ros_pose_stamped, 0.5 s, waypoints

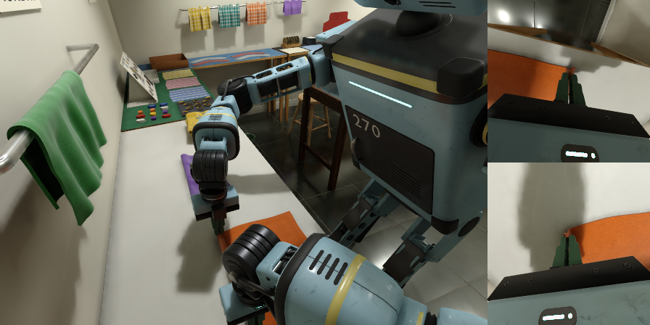R 524 -68 820, 3 0 -100, -100 -2 -3, 4. L 516 183 819, 2 0 -100, 100 1 2, 5. Base. Camera 585 399 1349, -25 -79 -56, -94 33 -5
right_pose: {position: {x: 0.5237, y: -0.0681, z: 0.8197}, orientation: {x: -0.714, y: 0.700, z: -0.010, w: 0.010}}
right_gripper: {position: 0.0037}
left_pose: {position: {x: 0.5165, y: 0.1828, z: 0.8185}, orientation: {x: 0.702, y: 0.712, z: 0.005, w: 0.007}}
left_gripper: {position: 0.0046}
base: {forward: 0.0000, left: 0.0000, turn_left: 0.000}

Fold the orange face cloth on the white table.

right_pose: {position: {x: 0.5032, y: -0.0662, z: 0.8497}, orientation: {x: -0.712, y: 0.701, z: -0.027, w: 0.025}}
right_gripper: {position: 0.0000}
left_pose: {position: {x: 0.4959, y: 0.1847, z: 0.8435}, orientation: {x: 0.700, y: 0.713, z: 0.023, w: 0.023}}
left_gripper: {position: 0.0060}
base: {forward: 0.0000, left: 0.0003, turn_left: 0.000}
